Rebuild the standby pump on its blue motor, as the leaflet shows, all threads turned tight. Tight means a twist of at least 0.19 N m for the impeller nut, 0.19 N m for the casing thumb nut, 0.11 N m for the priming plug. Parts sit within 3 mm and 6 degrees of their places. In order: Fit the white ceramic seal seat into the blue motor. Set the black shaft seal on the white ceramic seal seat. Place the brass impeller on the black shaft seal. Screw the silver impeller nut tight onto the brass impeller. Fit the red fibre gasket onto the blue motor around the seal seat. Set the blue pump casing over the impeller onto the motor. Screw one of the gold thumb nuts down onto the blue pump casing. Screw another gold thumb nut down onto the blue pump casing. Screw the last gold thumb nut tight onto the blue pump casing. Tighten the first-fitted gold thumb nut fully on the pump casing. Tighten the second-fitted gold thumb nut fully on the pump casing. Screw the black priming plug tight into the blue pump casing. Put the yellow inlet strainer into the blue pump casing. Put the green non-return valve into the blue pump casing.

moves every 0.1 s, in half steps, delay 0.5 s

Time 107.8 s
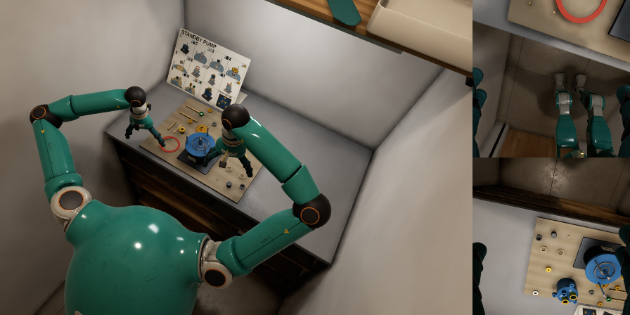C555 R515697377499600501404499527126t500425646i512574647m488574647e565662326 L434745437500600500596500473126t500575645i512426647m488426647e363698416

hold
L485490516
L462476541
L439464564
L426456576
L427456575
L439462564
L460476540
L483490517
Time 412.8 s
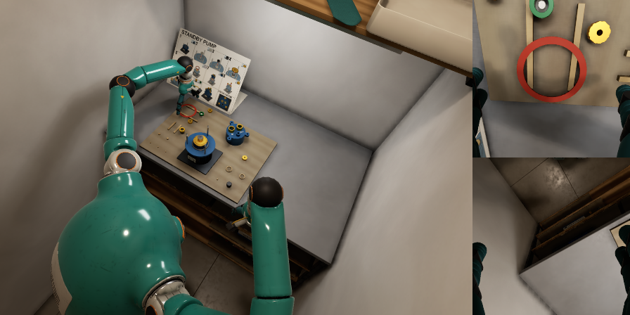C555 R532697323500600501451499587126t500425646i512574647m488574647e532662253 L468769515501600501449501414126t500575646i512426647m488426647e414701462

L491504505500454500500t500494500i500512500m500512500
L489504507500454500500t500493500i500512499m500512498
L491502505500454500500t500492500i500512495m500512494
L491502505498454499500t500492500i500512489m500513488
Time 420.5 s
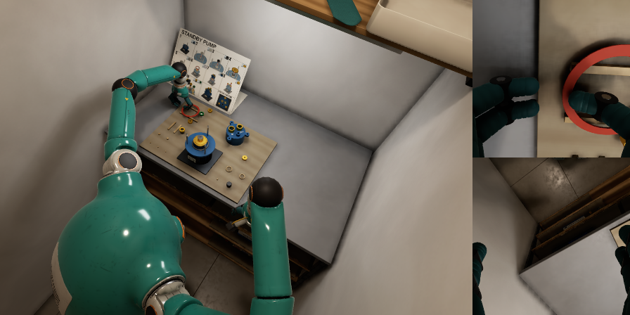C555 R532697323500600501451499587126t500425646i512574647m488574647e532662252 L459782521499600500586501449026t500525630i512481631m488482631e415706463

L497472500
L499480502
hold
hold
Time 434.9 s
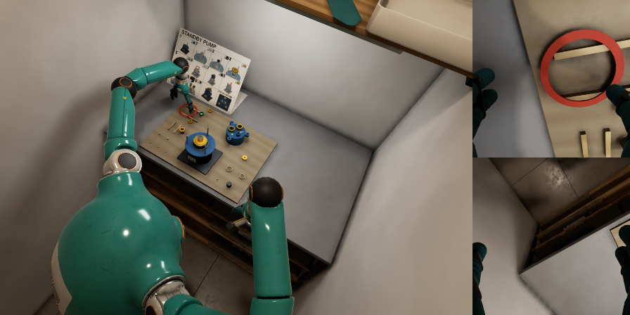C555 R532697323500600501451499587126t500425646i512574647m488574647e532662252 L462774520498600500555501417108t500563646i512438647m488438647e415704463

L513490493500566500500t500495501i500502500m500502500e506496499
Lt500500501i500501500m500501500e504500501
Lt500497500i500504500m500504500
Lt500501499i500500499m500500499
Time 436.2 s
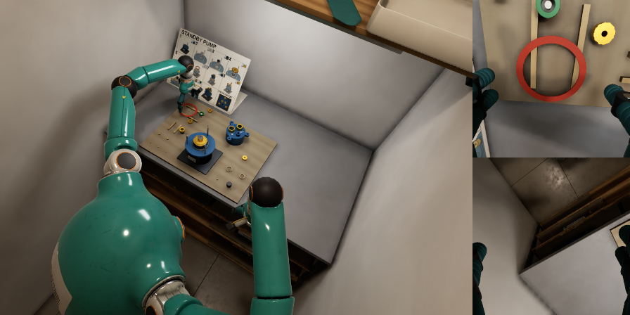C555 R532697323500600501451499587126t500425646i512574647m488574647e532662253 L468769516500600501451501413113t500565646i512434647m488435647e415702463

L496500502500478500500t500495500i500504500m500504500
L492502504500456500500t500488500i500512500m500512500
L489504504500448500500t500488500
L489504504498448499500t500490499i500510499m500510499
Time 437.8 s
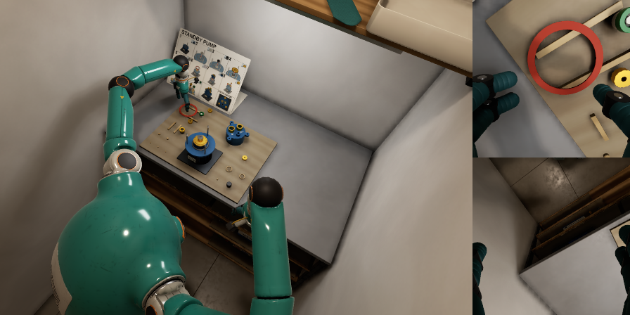C555 R532697323500600501451499587126t500425646i512574647m488574647e532662253 L462770518500600500550500414066t500548645i512465637m488465637e413702462

L490504502499446502500t500492495i500505500m500505500
L490502502500450500500t500494499
L493500502500470500500t500494500m500502500
Lt500492501
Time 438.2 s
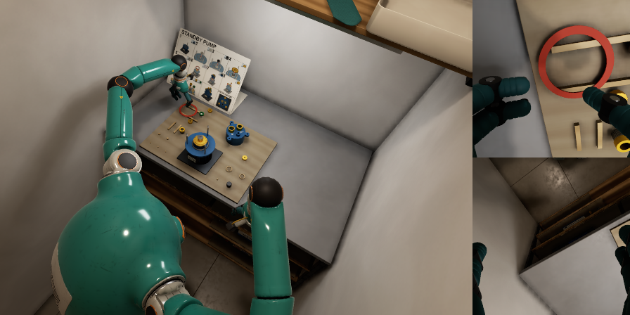C555 R532697323500600501451499587126t500425646i512574647m488574647e532662253 L460771519501600500580500440041t500535634i512477631m488477631e411702462

Lt500494500
L500500500500500500500t500498500
L500504500t500500499i500502499m500502499
L500522500i500501500m500501500
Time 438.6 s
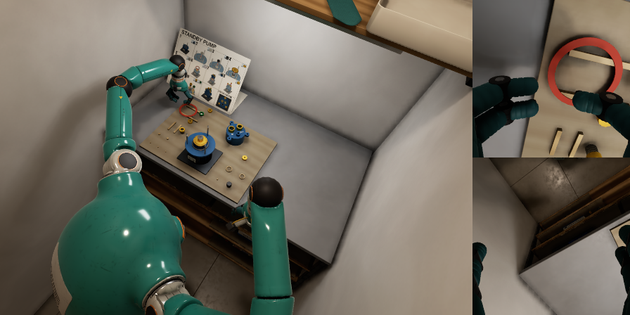C555 R532697323500600501451499587126t500425646i512574647m488574647e532662253 L458772520500600500595500469027t500526629i512481631m488482631e411702462

L500542500t500497499i500502499m500502499e509502502
L500546500t500498500i500499500m500499500e507508503
L503540500e506510502
L498534499t500500501
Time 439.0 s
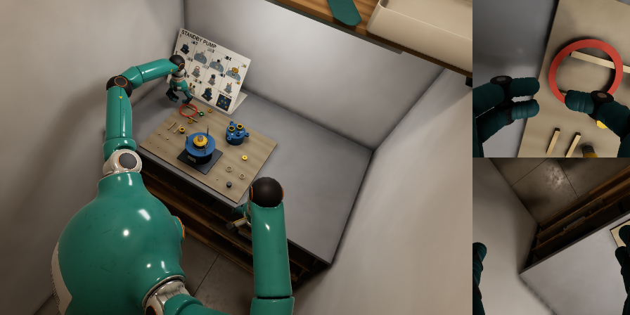C555 R532697323500600501451499587126t500425646i512574647m488574647e532662253 L458772520500600500595500469022t500521629i512482631m488482631e411702462

L500522500
L500512500
hold
hold
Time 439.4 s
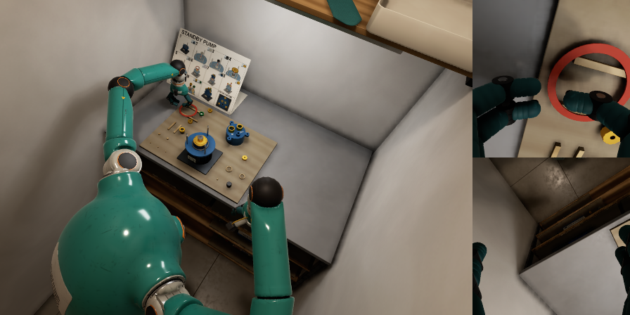C555 R532697323500600501451499587126t500425646i512574647m488574647e532662253 L458781520500600500595500469020t500519629i512482630m488483630e412704463

Lt500495500i500504500m500504500
hold
Lt500495500i500505501m500505501
Lt500496500i500505500m500505500
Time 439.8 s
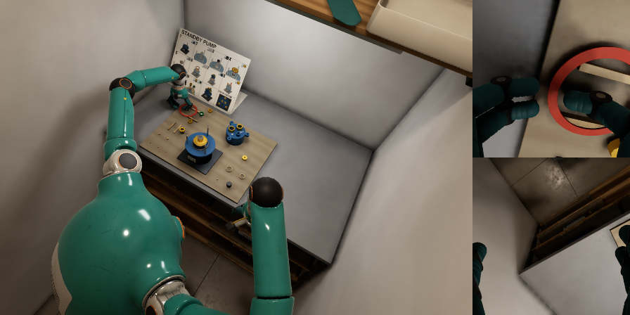C555 R532697323500600501451499587126t500425646i512574647m488574647e532662253 L458784520500600500595500469020t500520630i512482630m488482630e413705463

Lt500497500i500505500m500505500
Lt500497500i500505500m500505500
Lt500497500i500505500m500505500
Lt500496500i500505500m500505500
Lt500500499i500503500m500503500
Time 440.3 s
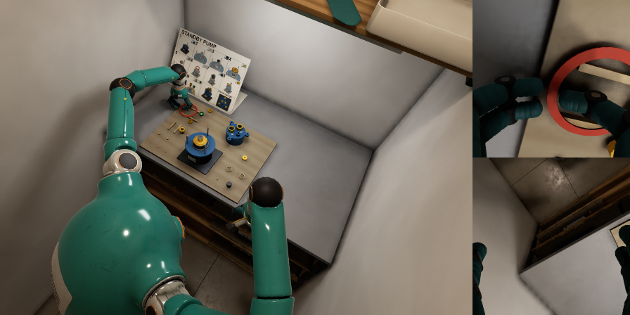C555 R532697323500600501451499587126t500425646i512574647m488574647e532662253 L458784520500600500595500469011t500514630i512486631m488486631e413705463

Lt500499498i500502498m500501498
Lt500498497i500502497m500502497
L500492500t500497498i500502498m500501498
L500484500t500497499i500503499m500503499
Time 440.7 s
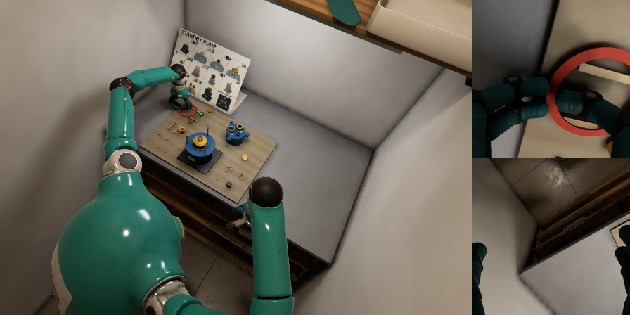C555 R532697323500600501451499587126t500425646i512574647m488574647e532662253 L458784520500600500595500469003t500511630i512491631m488492631e413705463

L500472500
L500466500i500503499
L498476499
hold
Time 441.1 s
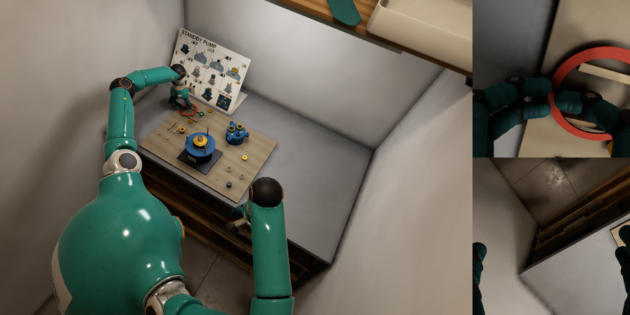C555 R532697323500600501451499587126t500425646i512574647m488574647e532662253 L458784520500600500595500469002t500511629i512492630m488492630e413705463

L500500500
hold
L500500500
L498496499500500497500
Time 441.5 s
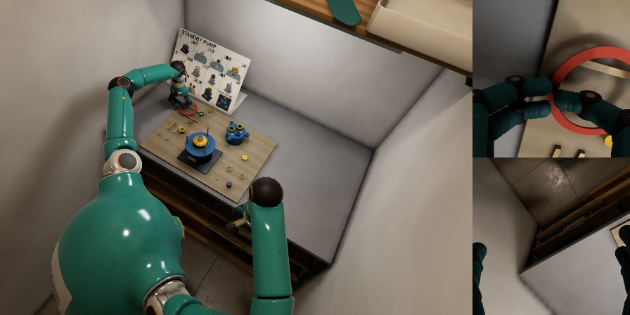C555 R532697323500600501451499587126t500425646i512574647m488574647e532662253 L458778520500600500595500469001t500511629i512492631m488493631e412703462

L495494496
hold
L498498499
hold
hold
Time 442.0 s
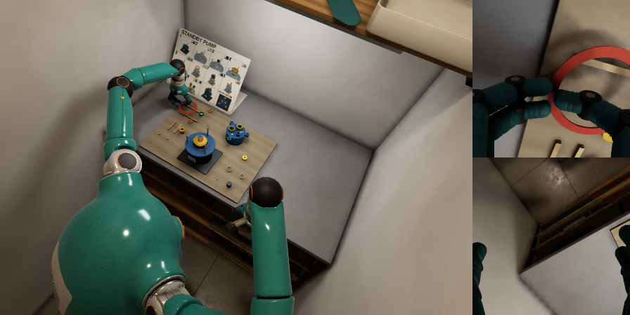C555 R532697323500600501451499587126t500425646i512574647m488574647e532662253 L458777519501600500595499469001t500511629i512492631m488493631e411703462

L502508501
L502518504
L502522504
L502520501
L500518500
L500516500
